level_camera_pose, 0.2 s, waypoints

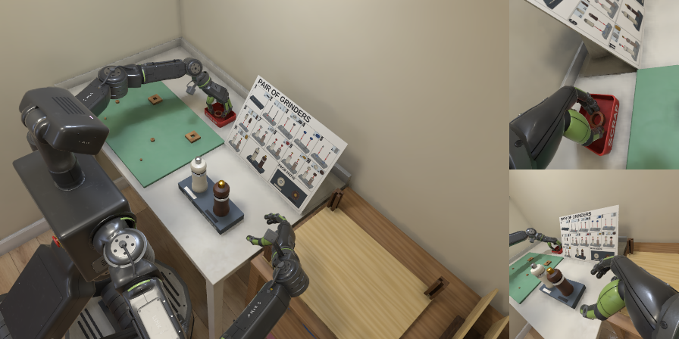R 84 914 534, -60 61 51, 65 1 76, 64, tips 15 7 124, 24 86 125, 6 86 125, -10 41 66, -22 39 60. L -68 1084 1170, -1 100 1, -99 -1 14, 28, tips 15 -25 124, 24 -67 125, 6 -68 125, -10 -43 56, -22 -42 51. Base. Camera 1113, 6 78 63, 100 -7 0
R521728383440561551565501576064t500500500i500500500m500500500r500500500l500500500 L483771542499600501401499514028t500500500i500500500m500500500r500500500l500500500 B500500500

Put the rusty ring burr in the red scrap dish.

R521729383439560552565501576064t500499500i500501500 L483773543500600501401499514014t501488498i499507498m500505499l501501500
